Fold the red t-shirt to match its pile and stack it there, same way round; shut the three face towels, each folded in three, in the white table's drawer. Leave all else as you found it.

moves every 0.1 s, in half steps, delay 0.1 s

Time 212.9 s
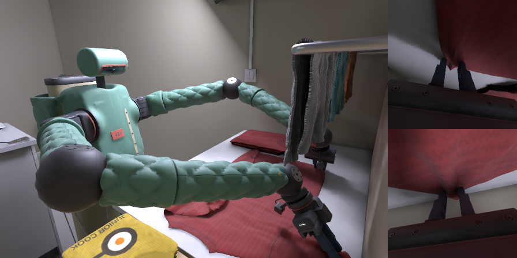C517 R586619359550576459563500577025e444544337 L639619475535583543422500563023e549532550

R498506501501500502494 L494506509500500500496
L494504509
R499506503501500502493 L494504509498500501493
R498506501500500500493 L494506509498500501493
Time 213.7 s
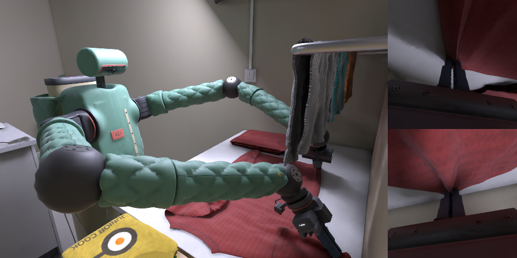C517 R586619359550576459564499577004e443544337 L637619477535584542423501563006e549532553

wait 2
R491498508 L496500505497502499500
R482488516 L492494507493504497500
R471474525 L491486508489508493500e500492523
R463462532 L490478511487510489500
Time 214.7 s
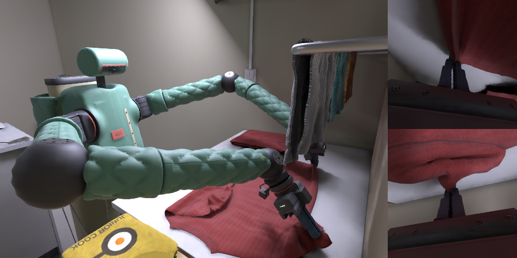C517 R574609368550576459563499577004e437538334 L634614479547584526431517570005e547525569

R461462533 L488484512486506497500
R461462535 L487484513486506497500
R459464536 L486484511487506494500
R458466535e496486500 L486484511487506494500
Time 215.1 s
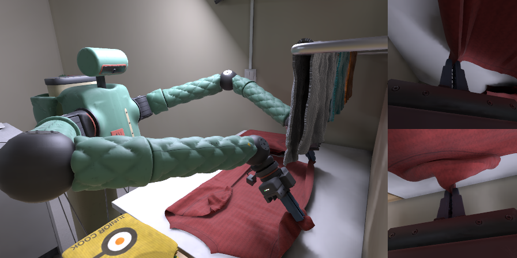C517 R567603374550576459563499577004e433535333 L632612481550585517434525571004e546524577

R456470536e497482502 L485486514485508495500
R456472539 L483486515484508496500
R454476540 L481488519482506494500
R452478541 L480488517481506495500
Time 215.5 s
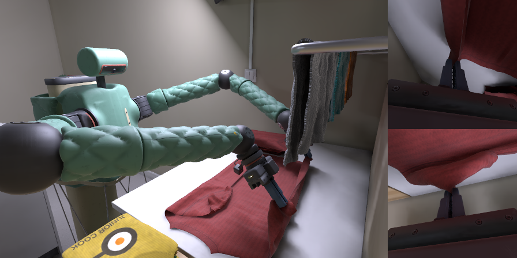C517 R558597382550576459563499577004e430531332 L629609483554584505439535571004e545523587

R452484541 L480492517481508495500e493514546
R453488538 L480494517482508494500
R453498538e500498500 L480498517482506494500
R453508538e503500501 L482498516485504495500
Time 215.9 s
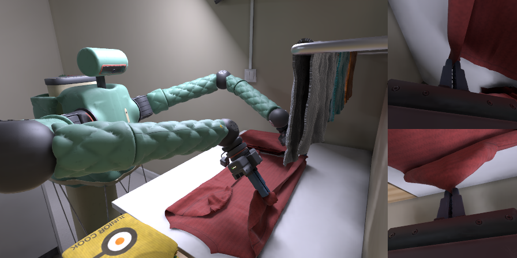C517 R547594390550576459564500577004e426530330 L624608487558581490444548567004e541525603

R454518540e508508502 L482502516485504495500
R456526539e514516503 L480506514485504495500
R456530536498500501500e513518502 L482508516488504496500
R460532534497498499500e513518502 L480506514490504495500
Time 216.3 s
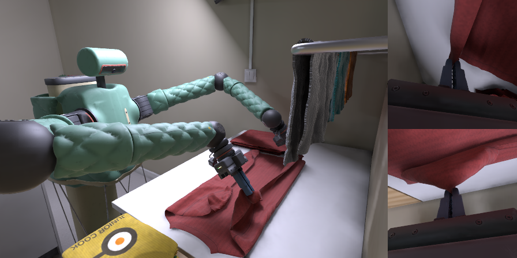C517 R539599397550576459564500577004e426530330 L621609490560578481447556564004e539527610

R462534530498500497500e516522504 L482508513491502496500
R464536529497500495500e519526505 L483510510492502495500
R471534522497500495500e515522502 L486510508495502496500
R480524514498500497500 L490508506496502498500
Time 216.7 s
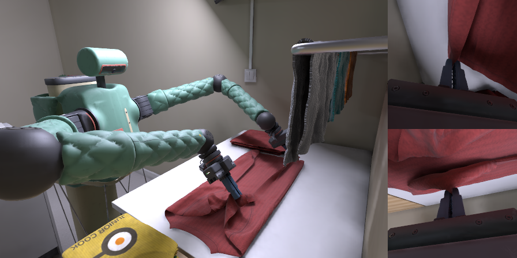C517 R531606404552574458563500578004e428533330 L618612492562575476451561562004e537531617

R488512507499500498500
hold
hold
hold
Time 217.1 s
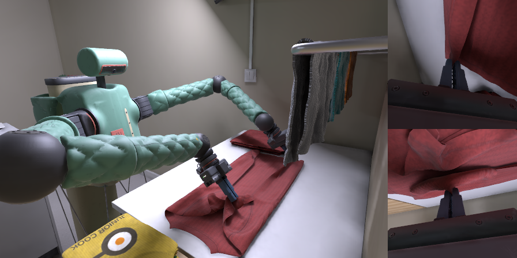C517 R530609405553573457563500578004e429535330 L617613493562574475451562561004e537532619

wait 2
R499498498 L499498498
L498498497
R496498498
L497496499
hold
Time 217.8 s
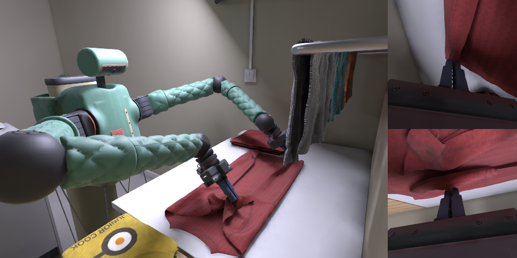C517 R530609405553573457563500578004e429535330 L617613492562574475451562561004e537532618

hold
R495500503 L497498502
R491502508 L493500504
R486506511 L490504506
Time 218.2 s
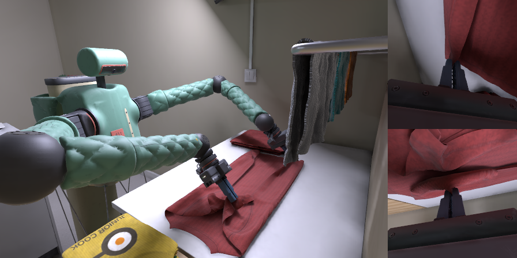C517 R529609405553573457563500578004e429535330 L617613493562574475451562561004e537532618

R482506513 L488506507
R480508514 L488508507
R480508514 L488508507
R484506512 L490506506
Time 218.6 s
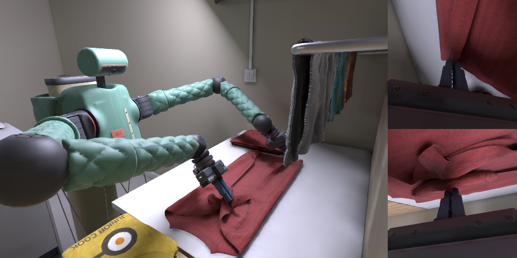C517 R526611408553573457563500578004e429537330 L615615494562574475451562561004e536534620

R488504507 L493502504
R493502504
hold
R497498499
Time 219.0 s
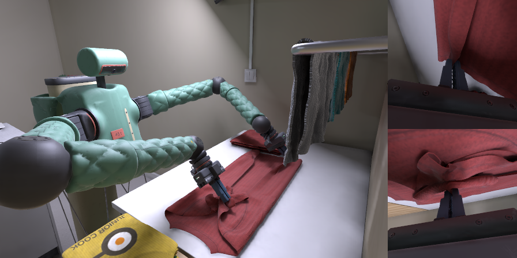C517 R524613409553573457563500578004e430538331 L614616495562574475451562561004e536535621

hold
R497498499500500500510 L497496499500500500510
R497498499500500500505 L497496499500500500503
R497498499500500500517 L496496500500500500508
L494496501
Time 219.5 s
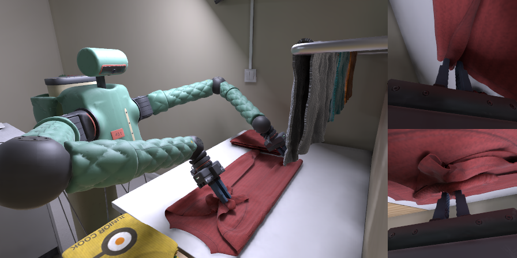C517 R524613409553573457563500578011e430538331 L614616495562574475451562561014e536535621

R497496502500500500526 L493494504500500500510e504498491
R495494503 L491492505e503498493
R491492505500500500508 L486488508500500500511e501498497
R484480512e505488504 L476474519e494496513
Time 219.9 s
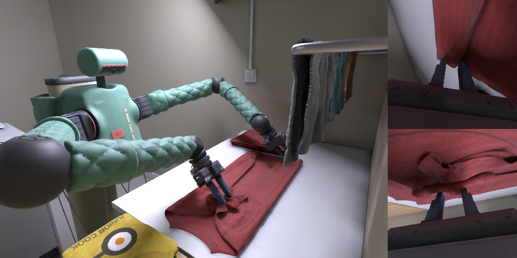C517 R524612410553573457563500578041e430538331 L613615496562574475451562561034e535534622

R473462521500500500504e503480505 L465454528502500499507e485488525
R470448523502500503500e498474504 L460442531504498502500e483476522
R474448518508500509500e491478501 L463442524508496509503
R480448510514500515500e482476497 L469444514514494515500
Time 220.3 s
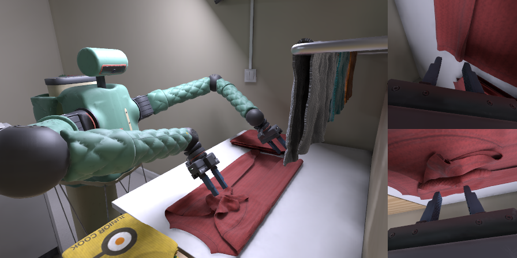C517 R518603414551576459563500578045e429532331 L606605502560576477449559562045e530529629

R483450503516500518504 L470448504518494522503
R483452499517500520500 L470452497519492524500
R483448499518500522500 L469448491519492524500
R486458497516500518500 L473458490519492519500
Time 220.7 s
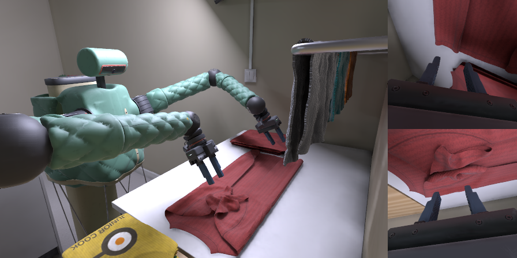C517 R515595414540585467563500578049e424528330 L600596502550586489438545565048e530522626

R490466495513500513500 L479470489514494515500
R493480497 L490482492
L495490496502500503503
hold
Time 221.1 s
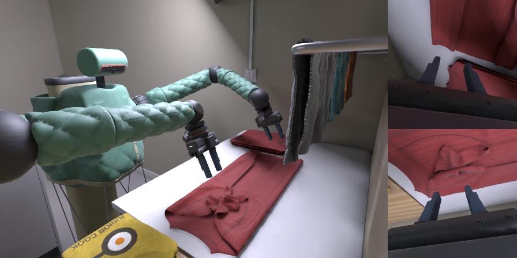C517 R514589414533591473563500578049e420526329 L597591500542591497433534566048e532516619

R498498501500500500500
R497498499
hold
hold
hold
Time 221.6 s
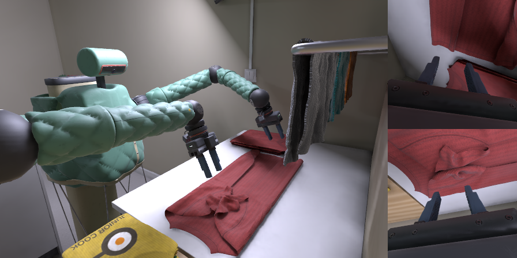C517 R514589414533591473563500578049e420526328 L597591500542591497433533566051e532516619

R514498508501500502500e525496511 L492498507501506502500e501498495
R534498517502500503500 L485498514503514505500
R556500531504500507500 L478498522505524509500
R569504537507500508500 L474502527507530512500
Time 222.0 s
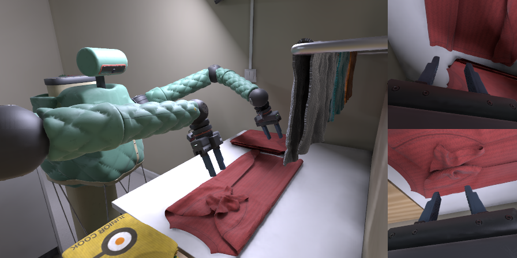C517 R519589416531591474563500578049e424525330 L595591502539592496437531571051e531515621

R580504543507500508500 L472504527510534513500
R579504541506500506503e581502545 L472504524510534513500
R577506542506500506500 L472504524508534514500
R574506542506500506500 L472504524508532514500
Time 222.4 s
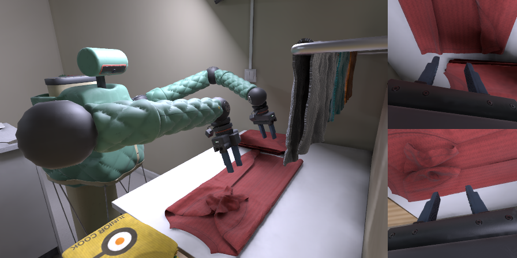C517 R535591425526594478563501578052e440525339 L590593507529595493454520586051e528518627

R575510546507500508500 L474506523508534514500e500510507
R575510546509500506500 L475508520510534513500e501504502
R576512548509500506500 L476510519510534513500
R574510549506500506500 L478510518508532514500
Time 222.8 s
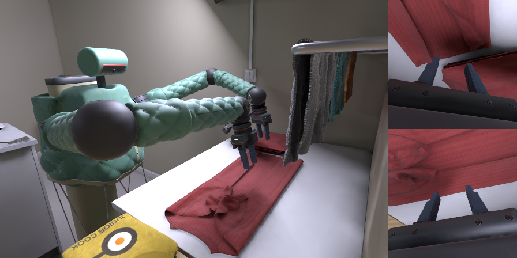C517 R551593435520597483563500577052e455527349 L585595512518598493475511596051e526520631

R573512552506500506500e574522565 L480508517508534514500
R573512552506500506500e570522565 L480510517508534514500
R570512551507500508500e570526570 L480510514510534513500
R570514554507500508500e571530574 L482510513509534511500
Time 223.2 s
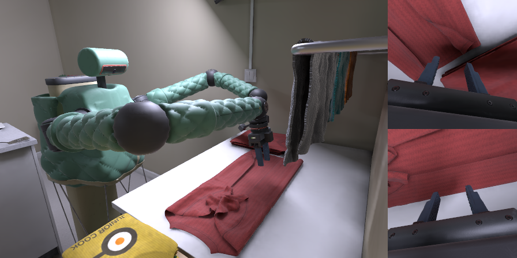C517 R567596446514598487563501577052e468530362 L581598516507600496499504600051e526522632

R568514555508500505500e566532575 L484512512508532509500
R570514558507500503500e565534580 L486512511504530507500
R568516559505500504500e563534586 L485514509502530503500
R566518558505500504500e565538592 L485516509501528502500
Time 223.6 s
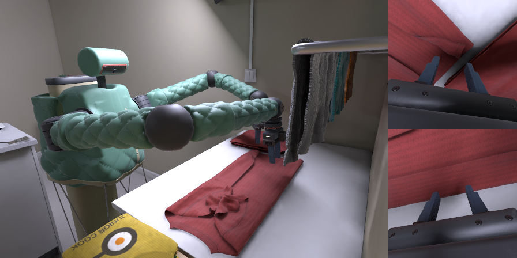C517 R582601459509599492563500577052e481534377 L579601518500600499522501598051e527523632

R568518559505498504500e560538595 L486518508500528500500
R567524560505500504500e559544602 L488520507500528500500
R569526564505500504500e558548612 L488522507500528500500
R569526564505500504500e553546618 L490524506502528499500
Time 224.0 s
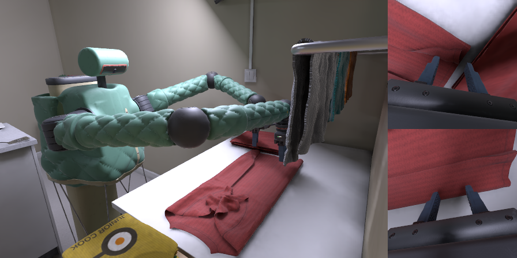C517 R599606474504600496563500577052e494542400 L576607520500600500544501590051e526527635

R567528565505500504500e548548625 L490526506502528499500
R563526562505500504500e543548633 L490524503500528500500
R551524553504500502500e534544622 L492518502500522500500
R535516539503500501500 L496512500500516500500
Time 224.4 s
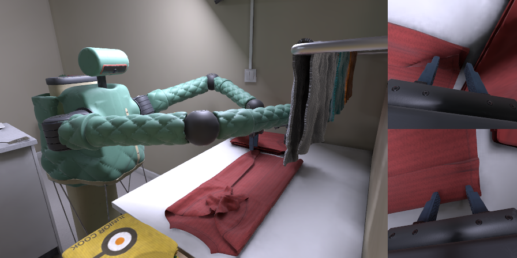C517 R611612486500600499563500577052e501548417 L575612522500600500559500581051e526529635

R516504518 L496504498
R503500505 L496500498500504500500
hold
R496496498500500500500
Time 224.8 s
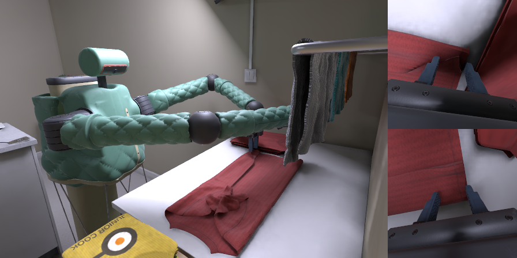C517 R615614489500600500563500577052e503551427 L575614522500600500563500577051e527530635

hold
hold
R500506496 L492504502
R502514492 L486514504
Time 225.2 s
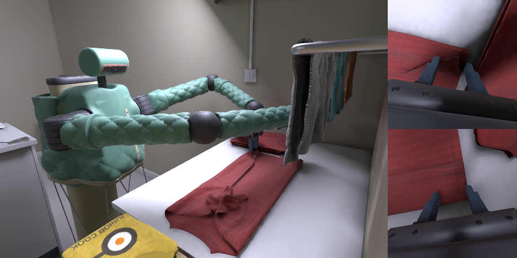C517 R615614489500600500563500578052e503551428 L575614522500600500563500578051e527530635

R502520492 L486520504
R500518496 L492520502
R496520498 L496520500
R496520498 L497520499e511508487
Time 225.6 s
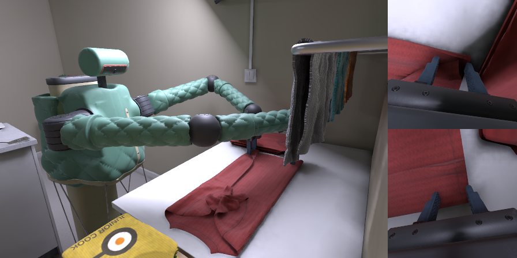C517 R616618488500600500563500577052e503553428 L573618523500600500563500577051e526532636

R496514498 L497512499
hold
hold
hold
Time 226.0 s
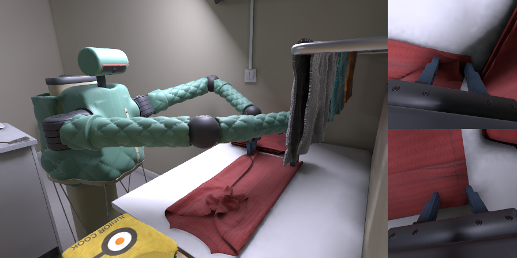C517 R616620488500600500563500578052e503555428 L573620523500600500563500578051e527532636

R496504498500500500495 L496504498500500500495
R494504494500500500490 L495504496500500500490
R491504494 L494504494
R491504494500500500490 L492504495500500500494
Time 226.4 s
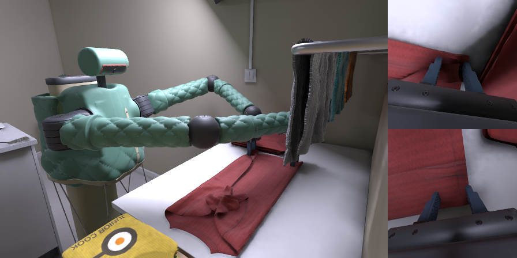C517 R615620488500600500563500577043e503555428 L573620522500600499563500578041e527532636

R492504495500500500494 L492504495
R491504494500500500490 L493504497500500500495
L492504495
R493504492501500502494 L492504495501500502494
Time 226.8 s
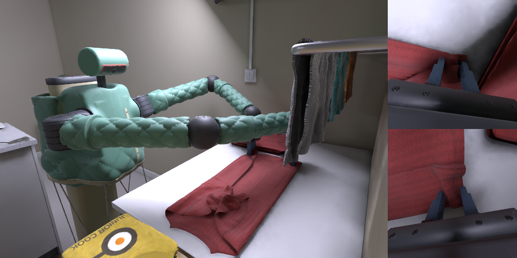C517 R615620487501600500563499578032e503555426 L572620521501600499563500578031e527532635

R493504492 L491504494
R493504492500500500494 L492504495500500500494
R491504494 L492504495
R491504494498500501493 L492504495500500500494
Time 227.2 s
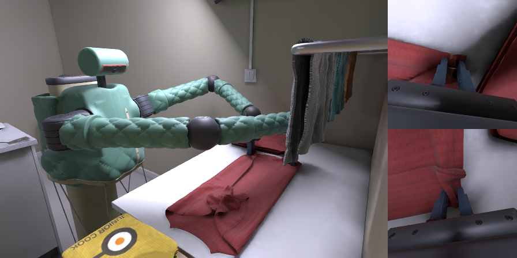C517 R614620486501600500563499578021e503555424 L571620520500600499563500578020e528532635

R491504494 L491504494
R493504492500500500492 L492504495501500502492
R492504491500500500492 L491504494501500502492
R492504491500500500495 L490506492503500501495
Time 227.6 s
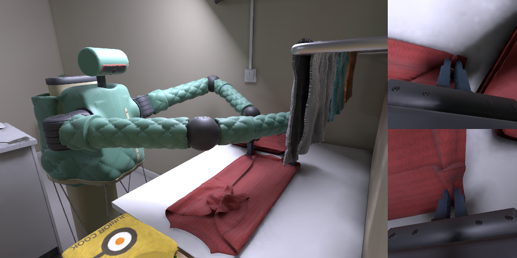C517 R613620485501600500563500578010e502555422 L570620519500600499563500578010e528532634

R491504494500500500495 L491504494500500500495
R494504494501502502495 L493504497500500500495
R496504498
hold
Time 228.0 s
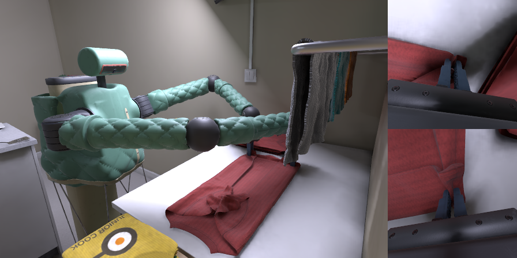C517 R612620484500600500563500577008e502555421 L570620518501600500563500578008e528532634

hold
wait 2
R490490492500500500500e500500507 L490490495
R485472483502500499500e498488492 L485472486503500501500
R476450472502500496500 L476450475503500498500e508474474
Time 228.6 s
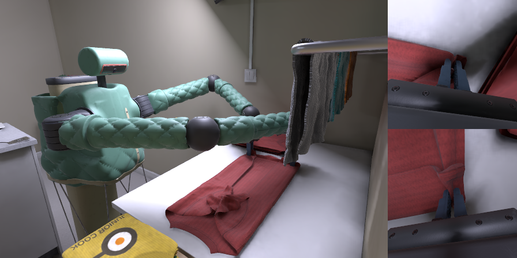C517 R612619483500600500563500577008e502554420 L569619518500600500563500578008e528531633

R468434466504500495500 L468434466505500497500
R464422459506500494500 L464424459506500494500
R462430457507500496500 L461432458506500494500
R462436457507500496500 L462438457507500496500
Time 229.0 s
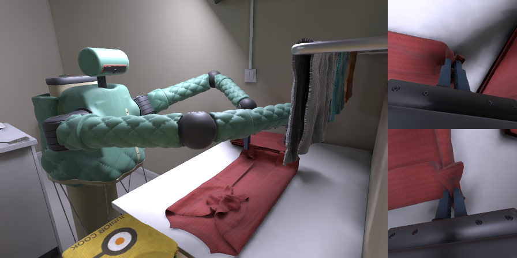C517 R606606476504600503563495578008e497546407 L563606510504600503563495578008e529524629

R461438456507500496500e473482444 L463438455507500496500e515460447
R461438456507500496500e472480447 L463438455507500496500
R459434452507500496500e469484444 L460434454506500494500
R459436455507500496500e469486449 L459436455508500493500
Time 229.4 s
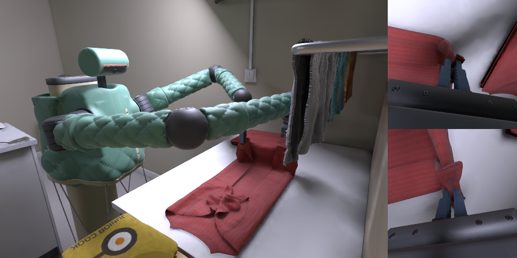C517 R599594467507599508563489577008e491540392 L556593501507599508563489577008e531515620

R460436454507500496500 L460436454508500493500
R459438452508500493500 L459438452507500496500
R458446450508500493500 L458444453507500496500
R457448449507500496500 L456448450507500496500e505460431
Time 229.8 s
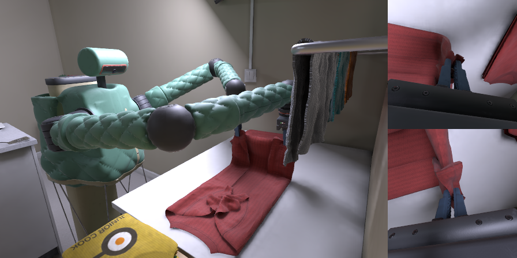C517 R591581457512598513562482576008e482535378 L548581491511599513562483576008e532505609

R455452448507500496500 L455452448506500494500
R452454447507500496500e457498449 L454456446506500494500
R450456444506500494500e455496448 L451458443506500494500
R449460442506500494500e451504446 L449460439506500494500
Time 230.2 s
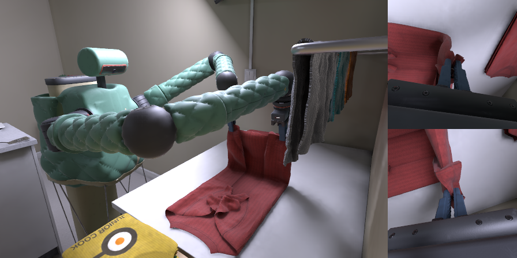C517 R581572445515597518561477576008e472533365 L539572480515597518561477575008e532496596

R448464438509500495500e447512443 L447462439508500493500
R448472438509500495500e446514446 L447472439509500495500
R448480438507500496500 L447480439507500496500
R447492439506500494500 L447494439506500494500
